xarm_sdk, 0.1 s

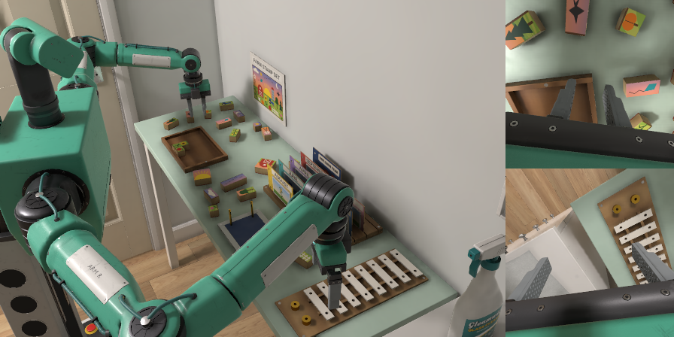R 601 -399 221, 0 0 -100, 0 100 0, 110. L 398 652 74, 0 0 -100, 100 2 0, 37. Base. Camera 393 -1112 1004, 9 82 -57, 99 -15 -6
right.set_servo_cartesian([600.8, -398.9, 220.6, -180.0, -0.1, -180.0])
right.set_gripper_position(850)
left.set_servo_cartesian([398.3, 651.5, 73.5, 179.9, 0.2, 91.2])
left.set_gripper_position(288)
base.move(0.0, 0.0, 0.0)

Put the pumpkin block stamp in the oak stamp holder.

left.set_servo_cartesian([424.9, 708.1, 71.3, 179.8, -0.4, 85.5])
base.move(0.0, 0.1, 0.0)
